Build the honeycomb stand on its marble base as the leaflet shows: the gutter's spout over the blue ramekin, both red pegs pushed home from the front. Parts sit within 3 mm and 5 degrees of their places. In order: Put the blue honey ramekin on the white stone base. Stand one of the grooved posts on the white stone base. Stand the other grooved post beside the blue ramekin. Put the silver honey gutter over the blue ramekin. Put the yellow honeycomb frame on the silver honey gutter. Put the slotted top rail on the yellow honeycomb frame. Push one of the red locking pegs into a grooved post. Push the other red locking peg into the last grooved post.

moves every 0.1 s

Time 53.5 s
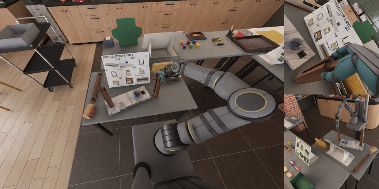C558 R528632370500600500439500579034t513516604i517562605m503563605e577563282

R500487500
R499475501
R492464507498502500500
R481460513495505502500
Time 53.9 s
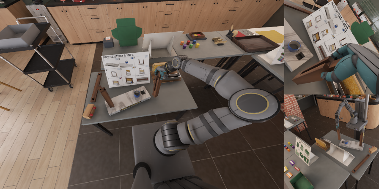C558 R527625371500600499440501580034t513515604i517562605m503563605e576562281

R467466523490508504500
R456475530487510507500
R449483534485511508500
R449487534486511508500e471508552
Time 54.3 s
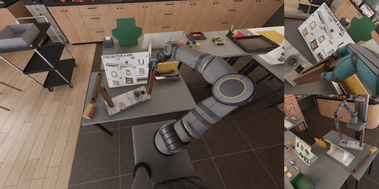C558 R513617379492598484449509585034t513515604i517562605m503563605e567560293

R458496528489509507500e477511544
R470504521492506505500
R483506512
hold
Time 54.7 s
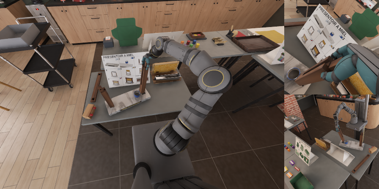C558 R503617385485596476454515588034t513515604i517562605m503563605e561563305

R498501501500501501500
hold
hold
hold
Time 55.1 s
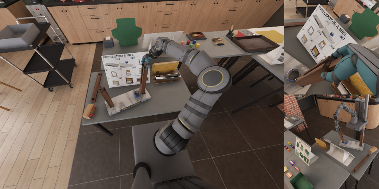C558 R503617385485596477454514588034t512515604i517562605m503563605e561563305

R502508502
R504516503
R504519502
R503516501
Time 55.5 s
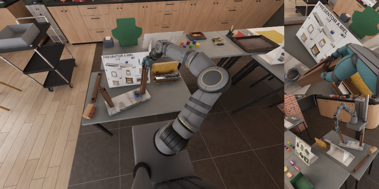C558 R504622386485596477454514588034t512515604i517562605m503563605e562564306

R502509501
R503504502
R505501504
R507500506
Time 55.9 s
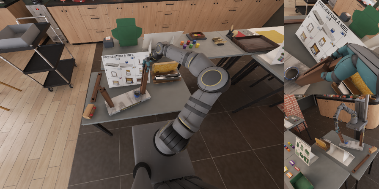C558 R505624387485596477454514588034t512515604i517562605m503563605e562565307

R506500508
R503500507
R500501504
R498502500502500499500
